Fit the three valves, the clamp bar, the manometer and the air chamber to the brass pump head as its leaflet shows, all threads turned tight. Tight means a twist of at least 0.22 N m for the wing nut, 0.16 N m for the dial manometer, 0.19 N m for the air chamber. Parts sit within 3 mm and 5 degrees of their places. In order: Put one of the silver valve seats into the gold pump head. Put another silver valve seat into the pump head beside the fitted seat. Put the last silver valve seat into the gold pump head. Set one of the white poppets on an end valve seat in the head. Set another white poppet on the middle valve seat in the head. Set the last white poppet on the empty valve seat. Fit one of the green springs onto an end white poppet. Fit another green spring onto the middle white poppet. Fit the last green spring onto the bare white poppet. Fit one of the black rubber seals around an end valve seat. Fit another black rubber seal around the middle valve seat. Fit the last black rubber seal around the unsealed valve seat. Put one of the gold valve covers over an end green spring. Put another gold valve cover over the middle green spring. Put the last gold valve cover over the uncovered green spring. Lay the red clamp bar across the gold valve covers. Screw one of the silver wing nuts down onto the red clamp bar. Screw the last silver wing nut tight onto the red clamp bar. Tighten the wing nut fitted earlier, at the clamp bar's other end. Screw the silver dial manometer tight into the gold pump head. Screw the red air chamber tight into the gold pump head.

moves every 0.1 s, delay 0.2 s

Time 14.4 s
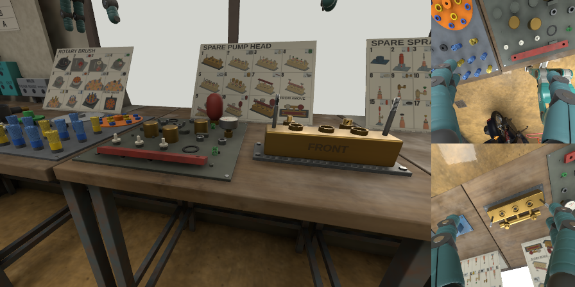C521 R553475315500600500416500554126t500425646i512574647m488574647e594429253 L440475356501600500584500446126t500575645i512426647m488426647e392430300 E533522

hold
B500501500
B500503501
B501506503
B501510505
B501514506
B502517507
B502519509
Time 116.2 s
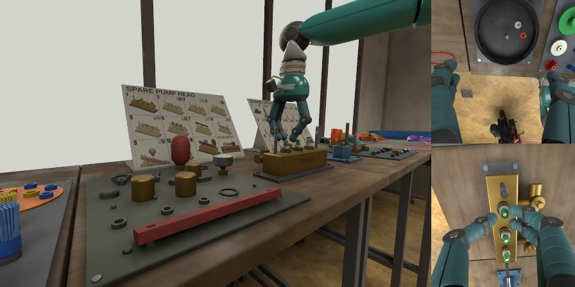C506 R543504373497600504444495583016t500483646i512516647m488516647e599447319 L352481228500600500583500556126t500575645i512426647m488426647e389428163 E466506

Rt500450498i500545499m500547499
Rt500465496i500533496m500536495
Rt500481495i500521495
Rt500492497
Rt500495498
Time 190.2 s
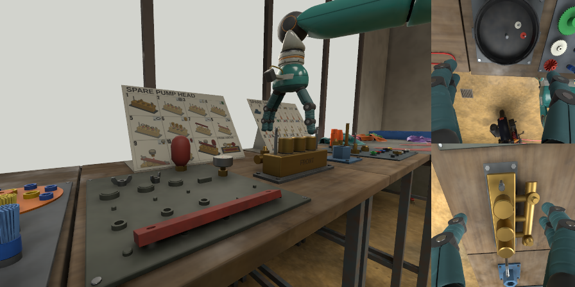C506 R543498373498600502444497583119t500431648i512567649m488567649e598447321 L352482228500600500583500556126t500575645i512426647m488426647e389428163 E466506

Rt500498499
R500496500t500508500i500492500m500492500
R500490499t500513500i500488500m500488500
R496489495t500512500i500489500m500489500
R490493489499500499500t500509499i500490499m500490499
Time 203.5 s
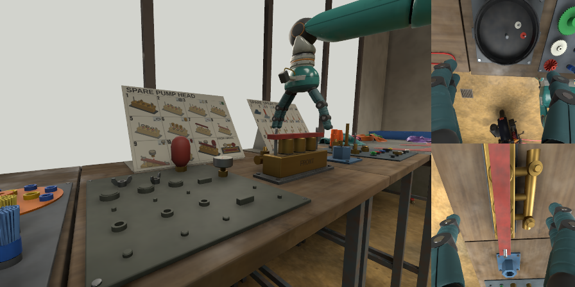C505 R561502380499600501443499582126t500426646i512574647m488574647e605453320 L361487223500600500582500557126t500575645i512426647m488426647e398433158 E466506

R479495493t500508499i500489499m500490499
R466498490t500507500i500489500m500490500
R456499486500501500500t500507500i500489500m500489500
R446499483t500506500i500488500m500489500
R439500481t500506500i500488500m500489500
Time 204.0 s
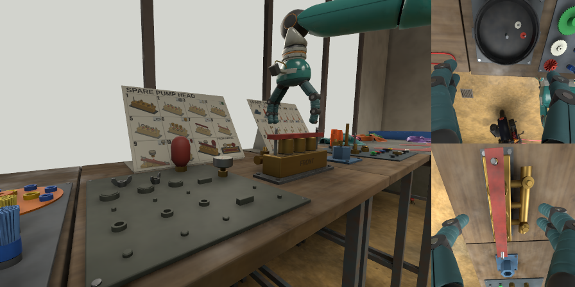C505 R554498378499600501443499582103t500440645i512559647m488559647e602454323 L361487223500600500582500557126t500575645i512426647m488426647e398433158 E466506

R436501480501501501500t500506500i500488500m500489500e467512525
R436502480t500508500i500488500m500489500e462510524
R436503480t500508500i500488500m500488500e457509523
R436504480500501501500t500509500i500488500m500488500
R437505480t500509500i500488500m500488500
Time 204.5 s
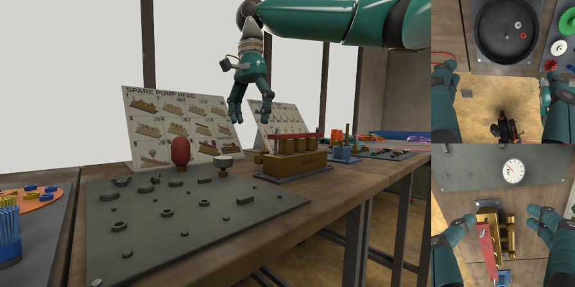C505 R520498367499600502444498583074t500450646i512540647m488542647e586461335 L361487223500600500582500557126t500575645i512426647m488426647e398433158 E466506

R437507479500501501500t500509500i500489500m500488500e448504513 Le500500500
R437509480t500512500i500494500m500494500e447498509
R438510480501501501500t500512500i500495500m500494500e445499506
R438514480501501501500t500512500
R441519481t500502499i500496499m500496499
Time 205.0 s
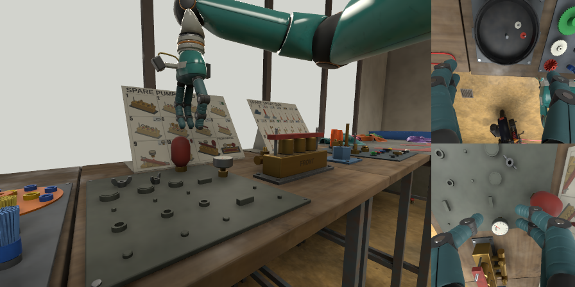C505 R486502355499600502446498584044t500464646i512524647m488525647e558464344 L361487223500600500582500557126t500575645i512426647m488426647e398433158 E466506

R449521484t500509497i500492497m500491497
R460527488501501501500t500502500i500499500m500498500
R475527493t500510498i500495499m500495499
R488525496t500500501i500504501m500504501
R496518498t500500501i500503501
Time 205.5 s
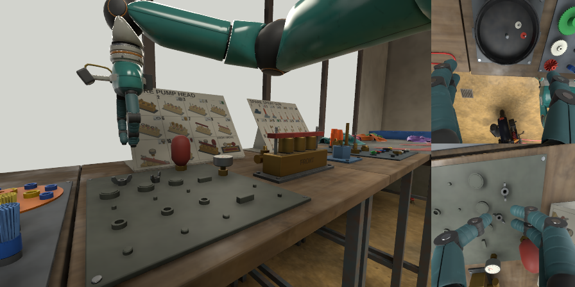C506 R452505350498600503448497585027t500475644i512518645m488519645e525463345 L352482228500600500583500556126t500575645i512426647m488426647e389428163 E466506

R499510500
R500504500
hold
hold
R501505500t500504500i500497500m500497500
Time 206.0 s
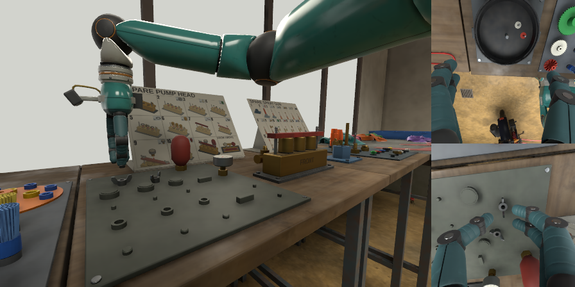C506 R447514348498600503448496586028t500477645i512521647m488522646e523467345 L352482228500600500583500556126t500575645i512426647m488426647e389428163 E466506

R501510500t500503499i500498499m500499500
R500515500t500503500i500497500m500498500
R500517500t500502500m500499500e501505500
R501517500t500505499i500496499m500496499
R500514500t500501500i500499500m500499500
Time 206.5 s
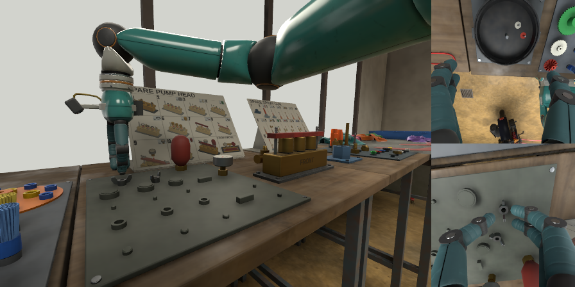C506 R447519348498600503448496586023t500480645i512519646m488520646e523469345 L352482228500600500583500556126t500575645i512426647m488426647e389428163 E466506

R500511500m500499500
R500507500t500498501i500501501m500500501
hold
Ri500501500
Rt500503500i500496500m500496500
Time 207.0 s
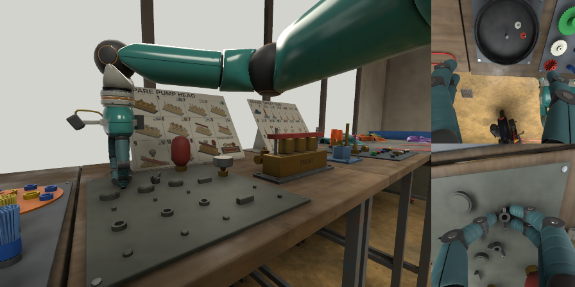C506 R447526348498600503448496586020t500482645i512518647m488519646e524472345 L352482228500600500583500556126t500575645i512426647m488426647e389428163 E466506

Rt500504500i500495500m500495500
Rt500505500i500495500m500495500
Rt500505500i500495500m500495500
Rt500504500i500494500m500495500
Rt500499500i500499500m500495500
Rt500502499i500498499m500499499
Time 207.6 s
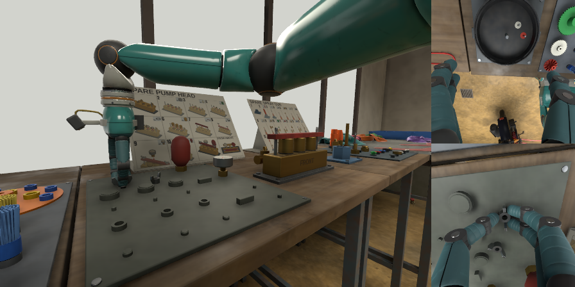C506 R448526348498600503448496586011t500486645i512513647m488513647e524473345 L352482228500600500583500556126t500575645i512426647m488426647e388428163 E466506

Rt500505498i500496498m500497498
Rt500508497i500494498m500496498
Ri500495498
hold
Ri500495498
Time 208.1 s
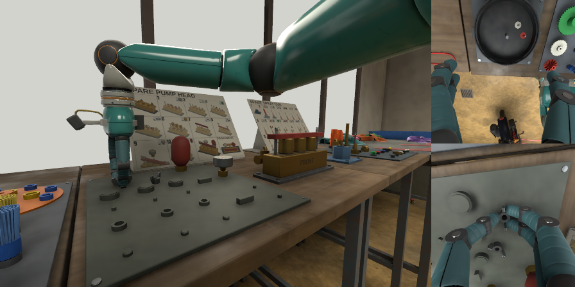C506 R448526348498600503448496586008t500487645i512512647m488512646e524473345 L352482228500600500583500556126t500575645i512426647m488426647e389428163 E466506

hold
R500499500
R500494500
R500486500
R502474501
R506465502
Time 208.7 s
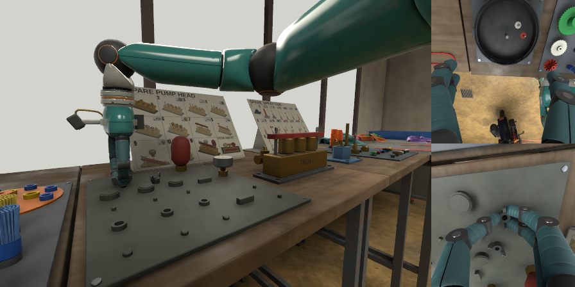C506 R448525348498600503448496586008t500487645i512512647m488512647e524472345 L352482228500600500583500556126t500575645i512426647m488426647e389428163 E466506

R516459504
R527457506
R539459509499499499500e533479504
R549465512e543480503 Le500500500
R556472514500499500500e551484500
